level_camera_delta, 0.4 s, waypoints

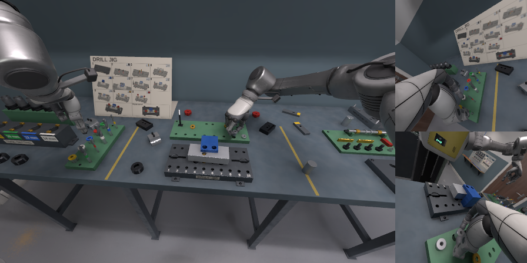R 159 421 490, -2 100 -2, -82 -3 -58, 8, tips 17 34 122, 18 67 123, 7 48 69, -11 45 62. L -342 274 352, 0 100 0, 64 0 -77, 15, tips 15 -28 134, 16 -73 135, 7 -47 80, -11 -43 71. Base. Head 5 40. Camera 465, 0 65 76, 100 0 0

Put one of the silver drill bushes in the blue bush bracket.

R460440450500500500492t500504499i501496499m500500499r500501499 L500500500t500500500i500501500m500501500r500500500 B500500500
